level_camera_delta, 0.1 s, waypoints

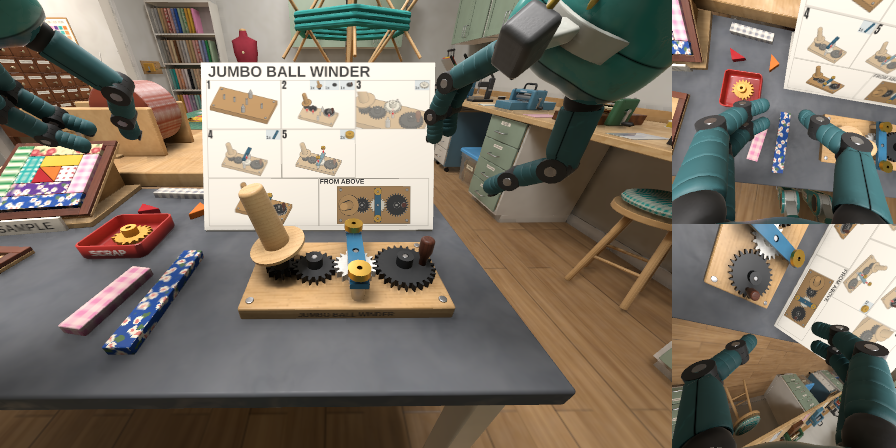R 137 71 248, -14 82 55, -54 -53 66, 60, tips 0 -39 146, 12 38 147, -12 38 147. L -244 50 265, -1 81 58, 99 -7 10, 31, tips 0 25 146, 12 -24 147, -12 -23 146. Base. Head 0 32. Camera 252, 0 53 85, 100 0 0

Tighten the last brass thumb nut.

done
